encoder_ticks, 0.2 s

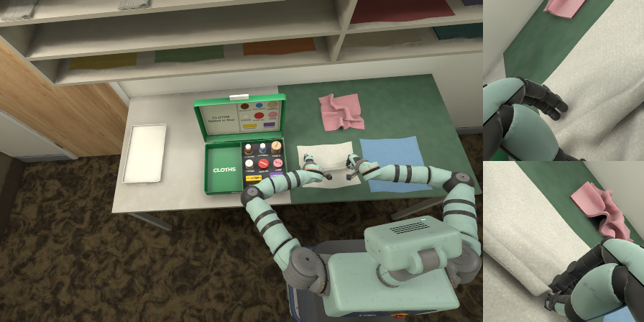R joints 80 48 -81 106 60 -81 108, 553 -94 12, 2 0 -100, 100 6 2, 0, tips 12 31 104, 19 41 105, 3 45 104. L joints 75 49 -75 106 60 -84 105, 557 105 13, 1 0 -100, -100 5 -1, 61, tips 13 -2 104, 18 -76 105, 3 -76 105. Torso joints 181. Base. Camera 94 363 1209, 40 5 -92, -3 -100 -7
2961,2599,1123,3254,2729,1124,3281,0,12,31,104,19,41,105,3,45,104,2906,2603,1196,3251,2732,1092,3239,61,13,-2,104,18,-76,105,3,-76,105,181,0,0,2048

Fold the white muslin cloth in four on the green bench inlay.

2961,2598,1123,3253,2728,1124,3280,0,15,57,92,14,21,94,4,38,101,2900,2602,1195,3249,2723,1098,3239,61,13,-4,104,18,-74,105,3,-75,105,181,0,0,2048
